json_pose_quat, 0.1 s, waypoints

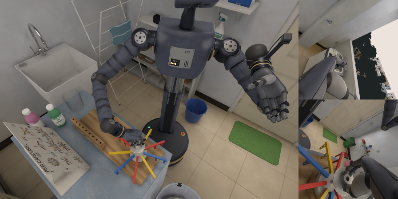R 499 -154 159, 25 27 -93, -50 86 11, 20, tips 13 28 124, 24 62 125, 6 65 126, -10 43 56, -22 42 51. L 515 246 657, 85 -52 4, -50 -80 33, 96, tips 15 12 123, 21 -106 124, 4 -106 125, -13 -107 122, -28 -104 102. Base. Camera 876 -25 1003, -64 -12 -76, -21 98 2
{"right": {"position": [0.499, -0.154, 0.159], "rotation": [0.159, -0.248, 0.951, 0.099], "gripper": 0.020, "thumb": [0.013, 0.028, 0.124], "index": [0.024, 0.062, 0.125], "middle": [0.006, 0.065, 0.126], "ring": [-0.010, 0.043, 0.056], "little": [-0.022, 0.042, 0.051]}, "left": {"position": [0.515, 0.246, 0.657], "rotation": [0.309, 0.690, -0.071, 0.650], "gripper": 0.096, "thumb": [0.015, 0.012, 0.123], "index": [0.021, -0.106, 0.124], "middle": [0.004, -0.106, 0.125], "ring": [-0.013, -0.107, 0.122], "little": [-0.028, -0.104, 0.102]}, "base": [0.000, 0.000, 0.000]}

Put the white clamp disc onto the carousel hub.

{"right": {"position": [0.502, -0.151, 0.155], "rotation": [0.122, -0.249, 0.957, 0.079], "gripper": 0.005, "thumb": [0.015, 0.041, 0.120], "index": [0.023, 0.056, 0.123], "middle": [0.006, 0.057, 0.122], "little": [-0.021, 0.042, 0.051]}, "left": {"position": [0.516, 0.247, 0.657]}, "base": [0.000, 0.000, 0.001]}
